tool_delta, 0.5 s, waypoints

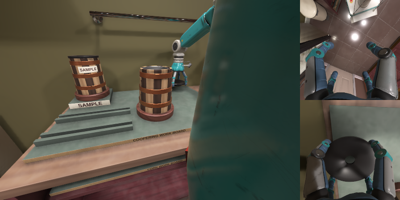R 176 190 671, 0 100 0, -48 0 -88, 116, tips 0 -65 125, 63 0 125, 0 65 124, -63 0 125. L -386 -29 -286, 0 100 1, 100 0 -4, 101, tips 0 58 123, 57 0 123, 0 -57 124, -58 0 123. Base. Head -60 26. Camera 255, 0 43 90, 100 0 0

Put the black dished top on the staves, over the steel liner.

R500646368500500500485t500521502i468499501m500466502r533499501 L500500500500500500501t500500500i500500500m500500500r500500501
